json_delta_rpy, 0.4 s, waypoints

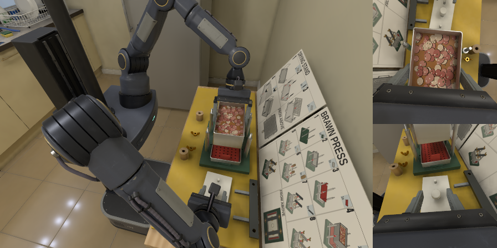R 506 -254 84, 6 81 -58, 100 -8 0, 54. L 525 4 163, 1 -42 -91, -100 -1 0, 104. Base. Camera 514 -541 665, -20 69 -70, 97 24 -5

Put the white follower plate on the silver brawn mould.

{"right": {"position": {"x": 0.0, "y": 0.6, "z": 0.2}}, "left": {"position": {"x": 0.5, "y": -4.3, "z": -17.7}, "rotation": {"roll": -0.3, "pitch": 0.0, "yaw": -0.1}, "grip": 0.85}}
